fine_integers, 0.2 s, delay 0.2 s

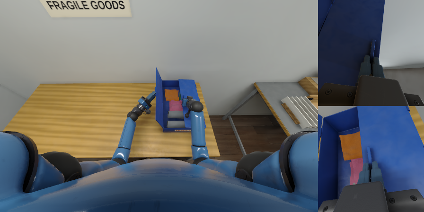R 586 -209 137, 71 7 -70, 0 -100 -9, 8. L 585 33 222, 71 -67 24, 0 33 94, 8. Base. Head 0 58. Camera 100 -2 830, 53 0 -85, 0 -100 0
58627,-20883,13701,-28191,501,-11787,762,58524,3257,22229,11658,6796,4848,771,0,0,0,-13,10111

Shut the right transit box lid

58537,-20673,13699,-28266,448,-11822,507,58535,3366,22205,11662,6799,4851,479,-6,-6,0,-10,10110
